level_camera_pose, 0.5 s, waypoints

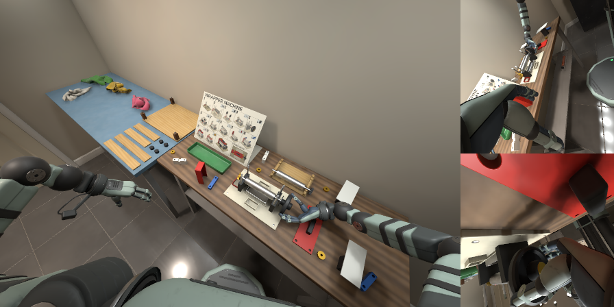R 243 639 267, -79 -2 62, -54 50 -68, 81, tips 12 -11 103, 18 86 105, 4 87 105, -10 85 103. L -343 525 234, 0 100 0, -97 0 -25, 81, tips 13 9 104, 20 -88 105, 5 -89 105, -8 -34 55. Base. Camera 711, 0 75 66, 100 0 0
R561660317421498562446550432081t500500500i500500500m500500500r500500500 L414631308500600500403500475081t500500500i500500500m500500500r500500500 B500500500

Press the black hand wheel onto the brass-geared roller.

R557660319421498562446550432070t499535503i499485503m500489501r501493501 L415631308500600500403500475081t500501500r500500499
